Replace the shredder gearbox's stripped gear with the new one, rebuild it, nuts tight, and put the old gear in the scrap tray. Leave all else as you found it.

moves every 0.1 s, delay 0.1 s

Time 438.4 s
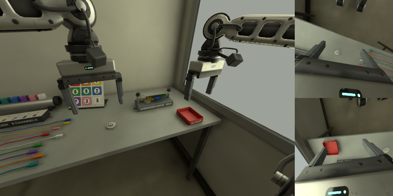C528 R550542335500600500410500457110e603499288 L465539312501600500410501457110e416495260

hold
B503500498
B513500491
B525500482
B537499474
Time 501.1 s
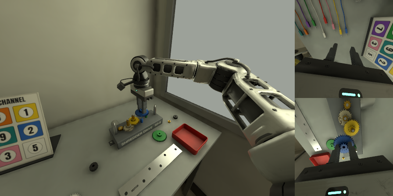C528 R494569347500600501440500580026e562520325 L379559266500600500477500597041e376516195

R508532463
R507535468
R505536473
R503535482
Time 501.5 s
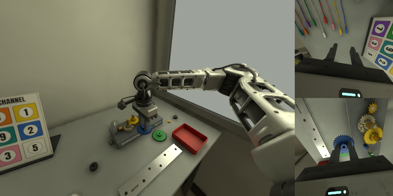C528 R497582331500600501440500580026e569523324 L379559266500600500477500597041e376516195

R501534492
R501528498
R500518500
R500509500
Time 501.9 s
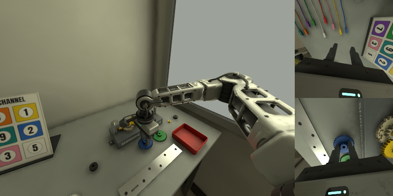C528 R498597326500600500440500580026e569530325 L379559266500600500477500597041e376516195

R500504500
hold
R500500500
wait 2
R500500500500500500516
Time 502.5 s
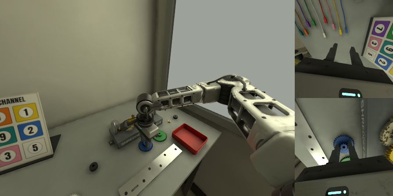C528 R498599326500600500440500580026e569531325 L379559266500600500477500597041e376516195

hold
hold
hold
R500496500
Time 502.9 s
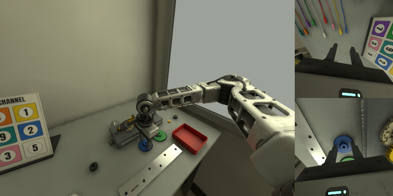C528 R498599326500600500440500580042e569531325 L379559266500600500477500597041e376516195

R500488500
R498478503
R495469507
R490465515e491482500
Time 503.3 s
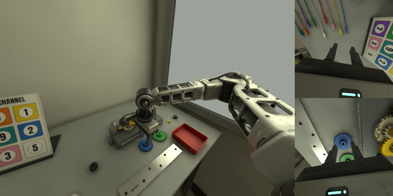C528 R497590328500600500440500580042e568527325 L379559266500600500477500597041e376516195

R484464525
R480465531
R478468534
R478474534
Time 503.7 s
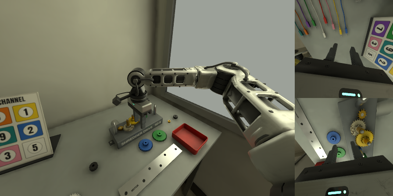C528 R489575340500600500440500580042e559521326 L379559266500600500477500597041e376516195

R479483533
R484500526
R491519515
R496526506
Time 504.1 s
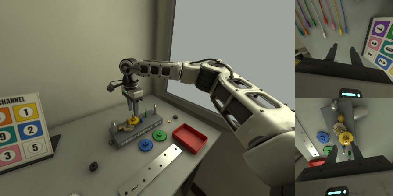C528 R482574351500600500440501580042e550521327 L379559266500600500477500597041e376516195

R499521502
R500513500
R501507500
R500503500
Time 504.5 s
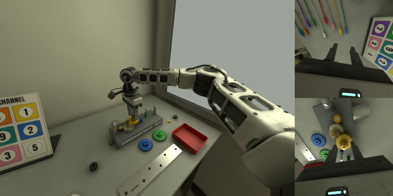C528 R482581352500600500440500580042e550524327 L379559266500600500477500597041e376516195

hold
hold
R500500500
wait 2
R500500500500500500460
R500500500500500500460
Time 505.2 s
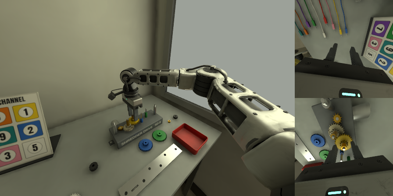C528 R482581352500600500440500580042e550525327 L379559266500600500477500597041e376516195

R500500500500500500476
hold
R500495500
R500487500
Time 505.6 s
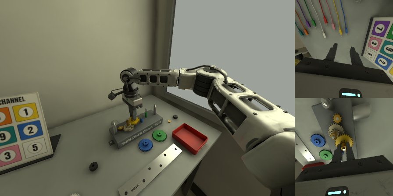C528 R482581352500600500440500580014e550525327 L379559266500600500477500597041e376516195

R498477499
R496468497
R487471489
R474485480e479489497
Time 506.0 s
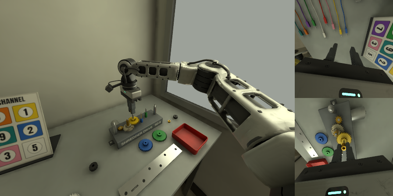C528 R479569350500600500440500580014e547519326 L379559266500600500477500597041e376516195

R464498473e471492496
R459503469
R461504470
R465505473
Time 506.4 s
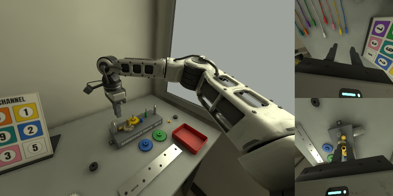C528 R463569337501600500440500580014e533517324 L379559266500600500477500597041e376516195

R470515477
R475529480
R478539483
R478543484
